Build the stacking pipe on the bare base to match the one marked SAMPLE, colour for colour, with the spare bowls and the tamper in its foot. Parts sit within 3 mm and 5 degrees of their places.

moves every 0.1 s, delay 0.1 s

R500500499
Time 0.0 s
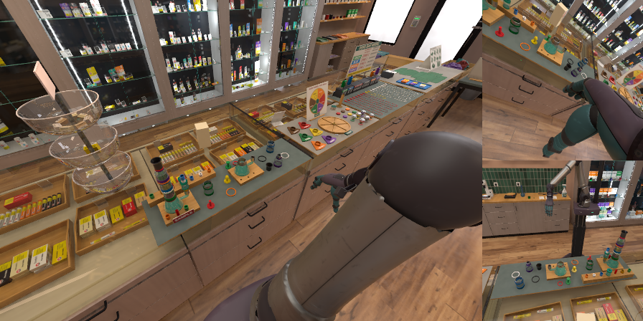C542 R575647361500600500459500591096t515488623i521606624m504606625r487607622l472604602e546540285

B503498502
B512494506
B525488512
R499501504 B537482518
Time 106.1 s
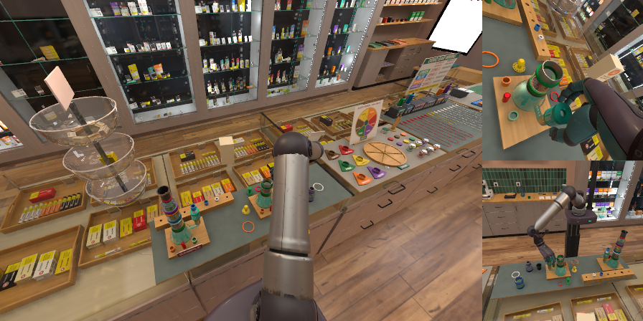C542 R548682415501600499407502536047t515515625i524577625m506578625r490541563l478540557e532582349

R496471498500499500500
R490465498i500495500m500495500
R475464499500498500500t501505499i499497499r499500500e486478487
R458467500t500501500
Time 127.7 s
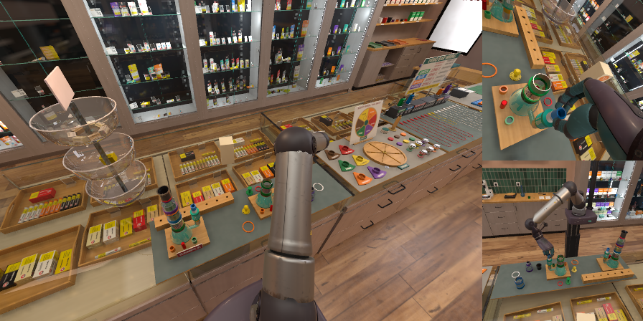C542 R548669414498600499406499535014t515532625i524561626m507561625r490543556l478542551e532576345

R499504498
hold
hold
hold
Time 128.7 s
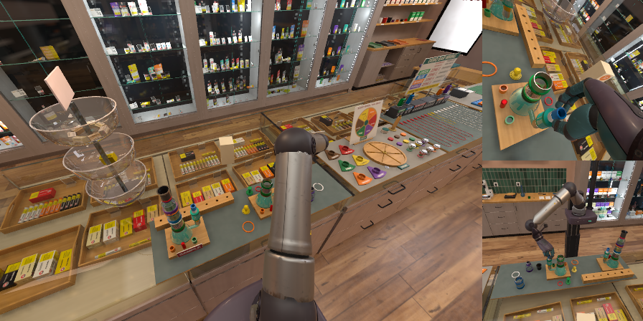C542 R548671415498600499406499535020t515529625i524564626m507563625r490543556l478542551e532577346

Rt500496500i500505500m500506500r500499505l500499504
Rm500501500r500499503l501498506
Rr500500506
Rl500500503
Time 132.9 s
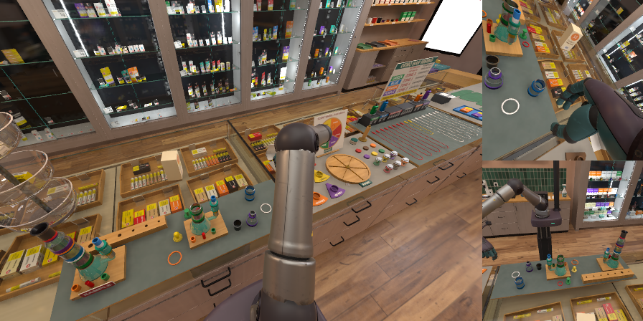C542 R547660414498600499406498535033t516523625i524571626m507570625r490540566l478540559e530572342

hold
hold
hold
hold
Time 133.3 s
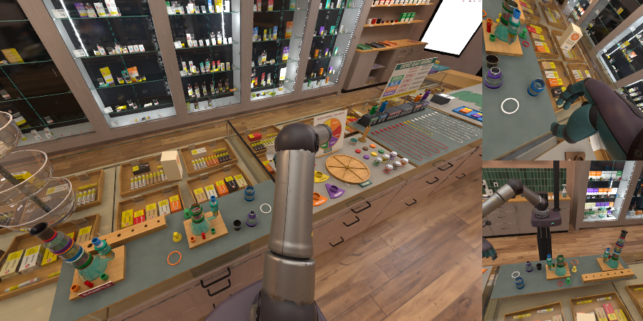C542 R548660414498600499406499535033t516523625i524571626m507570625r490540566l478540559e532572342

Rt499498500i499503500m499498499
R499499498t499488502i497514502m499486490
Rt500476501i495525501m499478474
Rt500471499i494527499m500476457
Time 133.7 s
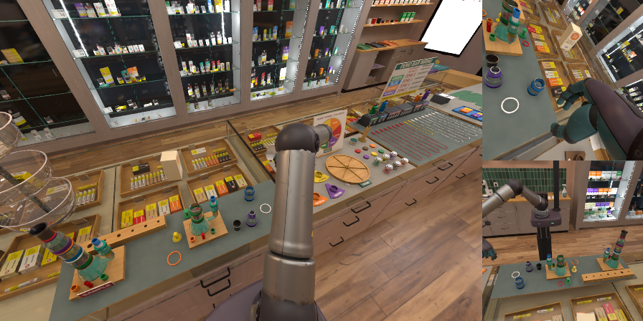C542 R548660414498600499406499535035t515520625i523575627m506566623r490540566l478540559e531572342

Rt500475497i494521496m501487462
Rm501496476
hold
Rm500500497
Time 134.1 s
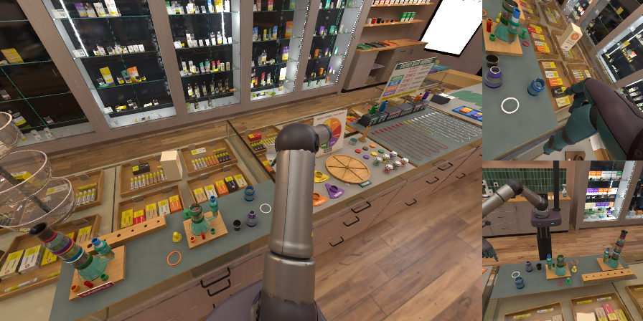C542 R548660414498600499406499535069t515490624i516604624m506543578r490540566l478540559e531572342

Rt500503501i499497501
R496506496t500515501i499489501m500500499
R492515493500501500500t501516501i500488502
R486529487500502500500t500512499i500488498
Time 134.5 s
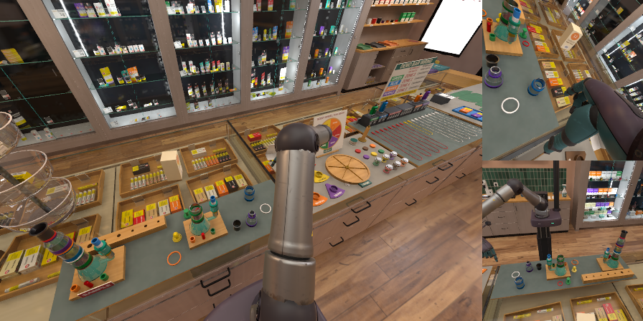C542 R548661414498600499407499536059t515496625i515598626m506544575r490540566l478540559e531572342

R482541482500504500500t500507494i500489492
R479551477501507499500t500505493i500495496
R478557474501509499500i500497494
R477559472501511499500t500502500i500498498
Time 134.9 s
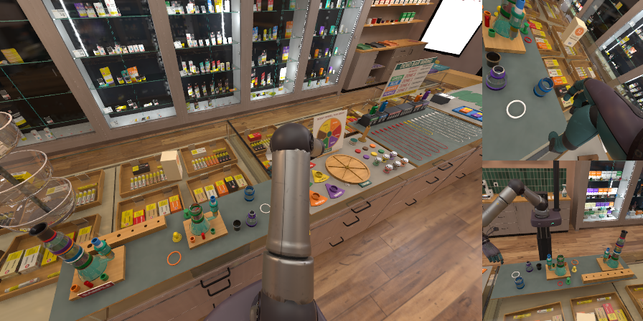C542 R542675409498600500409499540042t515508619i515586620m506544574r490540566l478540559e529572343

R478560472500512499500t500499501i500499497
R479558475500512499500t498501499i500500499e498512508
R482556479500511499500e502516510
R487547486500509499500t500501497
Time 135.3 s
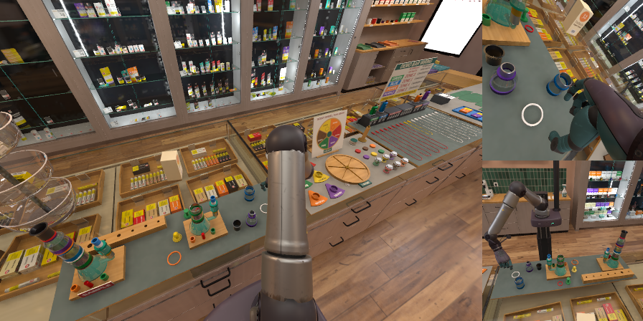C542 R535694401499600500415499552041t514509618i515585617m506544574r490540566l478540559e526575345

R492536491500506499500
R496521496
R498510498501502500500
hold
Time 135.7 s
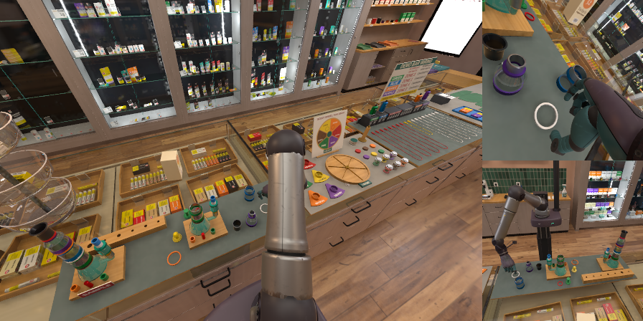C542 R532706398500600500418500558040t515509616i515585617m506544574r490540566l478540559e527580348

hold
R500499499500500500500
hold
hold
hold
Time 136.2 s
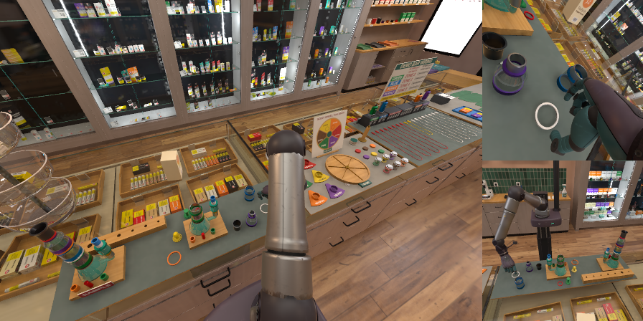C542 R532707398500600500419500559040t515509616i515585617m506544574r490540566l478540559e527581348

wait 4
R498505499
R496511498
R495519497
R495523497
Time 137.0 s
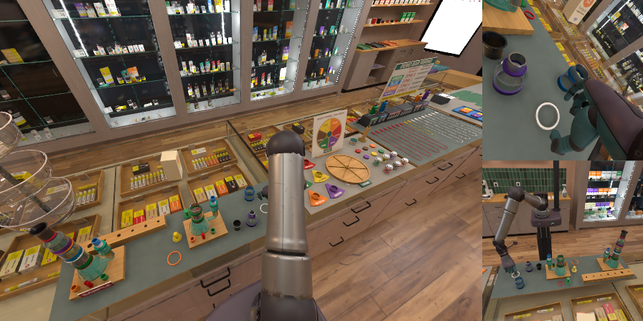C542 R531708398500600500419500559040t515509616i515585617m506544574r490540566l478540559e527582349

R497523497
R498520498
R500516498
R500512499t500502497i500495493
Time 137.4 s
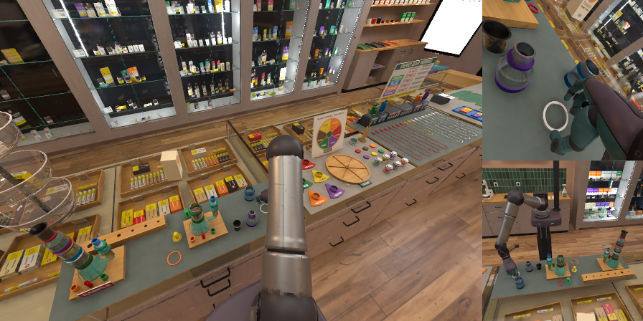C542 R530715397500600500419500558040t515509616i515585617m506544574r490540566l478540559e528587351

R500509499t500505493
R500506499t501505493i501496493
R500505499t501504494i501496496
R500504499t501500500i500501500
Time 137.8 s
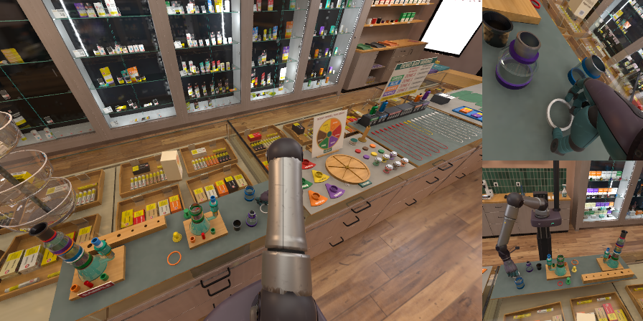C542 R530719397500600500419500558033t515513610i515580610m506544574r490540566l478540559e529590353

Rt500501502i500497501m500500499r500500499
R500503499t499503503i500496501m500500497r500500497l501500498
hold
Rm500500497r500500497l501500497
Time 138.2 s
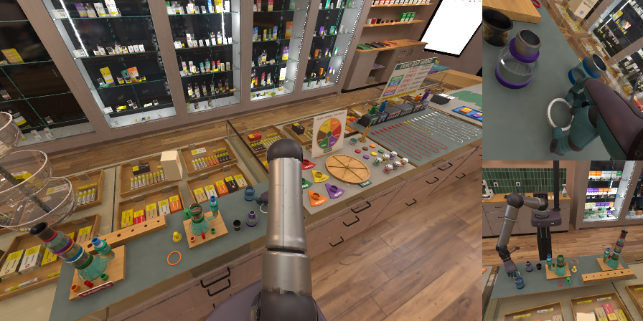C542 R530720398500600500419500558033t515513610i515579609m506544573r490540565l478540559e529590353

Rm500500497r500500497
Rt500504500m500500497l500500498
hold
Rm500500497r500501498l500501498
hold
